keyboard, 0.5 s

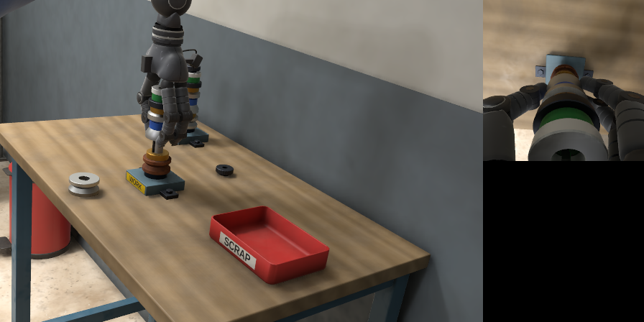R -114 378 1132, 0 100 0, 62 0 -79, 45, tips 0 -34 177, 15 33 178, -15 34 178. Camera 497, 5 35 94, 99 -14 0

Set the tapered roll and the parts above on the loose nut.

> d1 r49 s1 x15
